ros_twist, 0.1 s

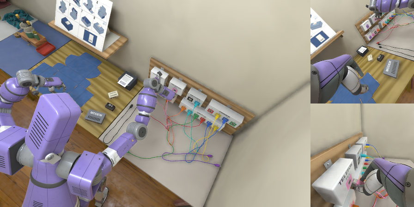R 705 -452 233, 54 -21 -82, -36 -93 0, 4, tips 18 33 125, 16 59 125, 7 45 63, -10 44 56. L 459 220 264, 0 -1 -100, -82 57 0, 15, tips 15 -25 124, 15 -68 125, 6 -43 75, -10 -40 67. Base. Camera -11 -427 1251, 51 5 -86, 27 -96 10

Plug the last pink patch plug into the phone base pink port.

right_twist: {linear: {x: -0.005, y: -0.002, z: 0.001}, angular: {x: 0.00, y: 0.00, z: 0.00}}
right_gripper: {position: 0.000}
right_thumb: {thumb_x: 0.000, thumb_y: 0.000, thumb_z: 0.000}
right_index: {index_x: 0.000, index_y: 0.000, index_z: 0.000}
right_middle: {middle_x: 0.000, middle_y: 0.000, middle_z: 0.000}
right_ring: {ring_x: 0.000, ring_y: 0.000, ring_z: 0.000}
left_twist: {linear: {x: 0.000, y: 0.000, z: 0.000}, angular: {x: 0.00, y: 0.00, z: 0.00}}
left_gripper: {position: 0.016}
left_thumb: {thumb_x: 0.000, thumb_y: 0.000, thumb_z: 0.000}
left_index: {index_x: 0.000, index_y: 0.000, index_z: 0.000}
left_middle: {middle_x: 0.000, middle_y: 0.000, middle_z: 0.000}
left_ring: {ring_x: 0.000, ring_y: 0.000, ring_z: 0.000}
cmd_vel: {linear: {x: 0.000, y: 0.000}, angular: {z: 0.00}}
